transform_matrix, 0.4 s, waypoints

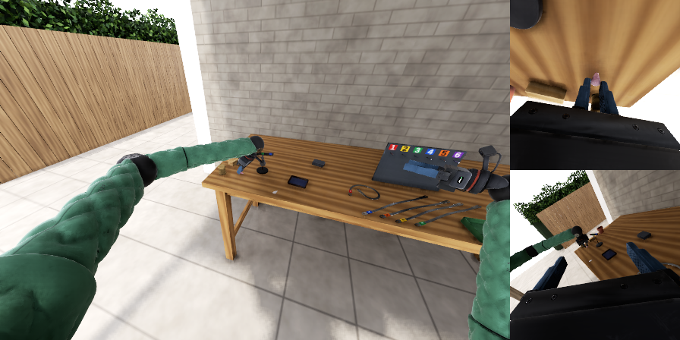R 695 -438 275, 64 77 -7, 73 -63 -27, 110. L 959 202 35, 17 45 -88, -93 37 1, 17. Camera 152 9 565, 84 11 -54, 13 -99 0
right matrix: 0.251 0.727 0.640 0.695 -0.120 -0.632 0.765 -0.438 0.961 -0.269 -0.071 0.275; gripper: 0.110
left matrix: -0.327 -0.930 0.167 0.959 -0.813 0.368 0.452 0.202 -0.482 0.012 -0.876 0.035; gripper: 0.017

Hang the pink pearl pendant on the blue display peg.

right matrix: 0.250 0.727 0.640 0.695 -0.119 -0.633 0.765 -0.438 0.961 -0.267 -0.071 0.275
left matrix: -0.740 -0.621 0.257 0.957 -0.494 0.762 0.419 0.193 -0.456 0.183 -0.871 0.055; gripper: 0.015
